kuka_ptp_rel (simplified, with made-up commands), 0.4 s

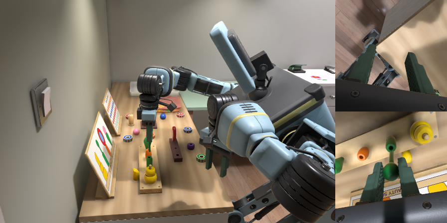R joints 142 9 -87 75 -76 99 -106, 553 -9 171, 0 -1 -100, 12 99 -1, 21. L joints 153 55 -88 133 -62 97 118, 358 213 172, 0 1 -100, 62 -79 0, 44. Torso joints 256. Base. Camera 589 878 647, -10 -92 -39, -99 10 2

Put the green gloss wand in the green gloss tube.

R: PTP_REL {A1 -1.63, A2 0.65, A3 -0.74, A4 1.61, A5 -1.21, A6 -1.53, A7 0.56}
R: GRIP(10.5)
